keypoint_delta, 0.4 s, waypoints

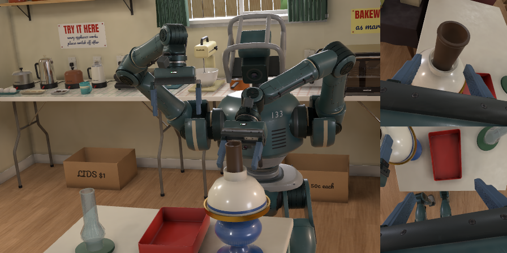R -65 366 1423, -3 98 -20, -99 -1 10, 110. L 83 471 1258, -30 57 -76, -93 0 37, 80. Base. Camera 725, -2 28 96, 100 8 0

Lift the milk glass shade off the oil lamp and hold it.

R500500500 L494511487507500497494500502 B500500500
